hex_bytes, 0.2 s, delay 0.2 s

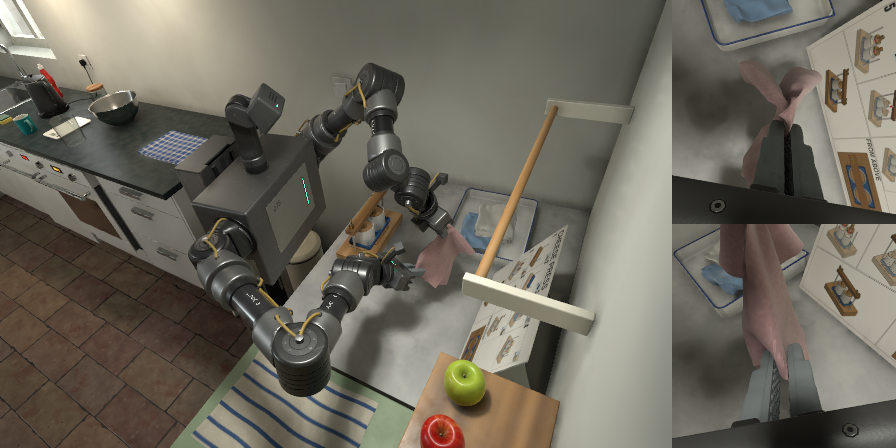R 100 853 740, 72 55 42, 52 -4 -85, 9. L 170 764 786, 38 91 19, 52 -3 -85, 3. Base. Camera 1026, -10 66 75, 99 14 0

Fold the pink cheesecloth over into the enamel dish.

7FF7EA8038008008008E9800800800800800800F86800800800
